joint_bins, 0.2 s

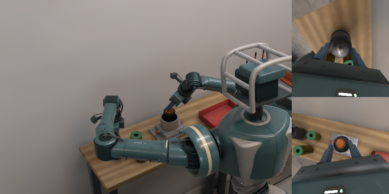R joints 71 9 -68 92 -131 86 41, 523 71 171, 44 27 -86, 53 -85 1, 48. L joints 86 59 -93 87 -92 84 93, 498 366 96, 0 0 -100, 91 -42 0, 67. Torso joints 437. Base. Camera -859 783 1404, 73 -31 -61, -41 -91 -3

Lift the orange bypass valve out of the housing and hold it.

126 124 125 119 125 121 125 111 128 128 128 128 128 128 128 161 128 128 128 128
